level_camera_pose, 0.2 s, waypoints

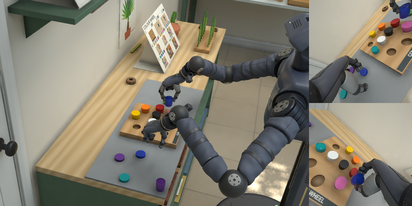R 137 998 1540, 0 100 0, -98 0 20, 27, tips 15 26 124, 24 68 125, 7 68 125, -10 40 58, -21 41 52. L 69 1014 1231, 0 100 0, 80 0 -60, 44, tips 15 -17 125, 24 -76 126, 6 -76 126, -10 -41 66, -21 -39 59. Base. Camera 1111, 4 55 83, 100 -7 0
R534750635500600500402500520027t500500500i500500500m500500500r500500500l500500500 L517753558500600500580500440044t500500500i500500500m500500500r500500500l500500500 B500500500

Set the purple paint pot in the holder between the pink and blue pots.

R532749623500600500401500511012t503529490i498484495m499486495r499501499l500501499 L519754545500600500580500440044m500499500
